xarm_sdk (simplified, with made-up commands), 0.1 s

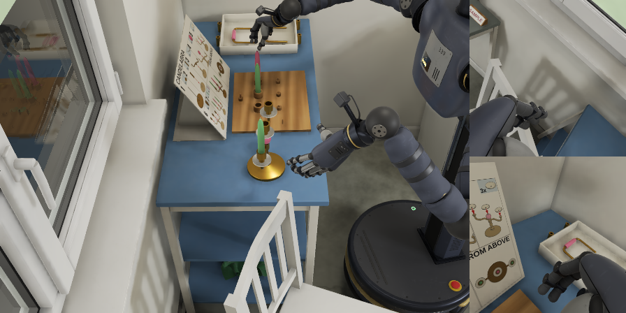R 519 -533 197, 35 6 -93, 19 -98 1, 33, tips 15 23 124, 24 71 126, 6 71 125, -10 40 66, -21 39 60. L 551 218 394, 25 -80 -55, -75 -52 42, 96, tips 15 12 123, 21 -106 124, 4 -106 125, -13 -107 122, -28 -104 102. Base. Camera 843 1122 1332, -9 -69 -72, -98 18 -6
right.set_servo_cartesian([519.3, -533.5, 197.4, 179.4, -20.8, 11.3])
right.set_gripper_position(290)
right.move_thumb(14.7, 23.0, 124.3)
right.move_index(24.3, 70.8, 125.6)
right.move_middle(6.2, 70.6, 125.1)
right.move_ring(-9.9, 40.2, 65.8)
right.move_little(-21.4, 38.6, 59.8)
left.set_servo_cartesian([551.1, 218.4, 394.1, 142.6, -46.6, -26.2])
left.set_gripper_position(850)
left.move_thumb(15.0, 12.0, 123.1)
left.move_index(21.1, -105.6, 124.2)
left.move_middle(4.0, -106.2, 125.3)
left.move_ring(-12.6, -106.9, 121.5)
left.move_little(-28.1, -104.4, 102.2)
base.move(0.0, 0.0, 0.0)

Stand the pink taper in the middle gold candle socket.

right.set_servo_cartesian([519.4, -532.4, 192.3, 179.6, -20.7, 11.2])
right.move_thumb(14.5, 23.1, 124.3)
right.move_index(24.3, 71.2, 125.6)
right.move_middle(6.1, 70.9, 125.1)
right.move_ring(-9.9, 40.7, 65.5)
right.move_little(-21.0, 39.1, 59.5)
left.set_servo_cartesian([551.3, 218.4, 394.0, 142.6, -46.6, -26.2])
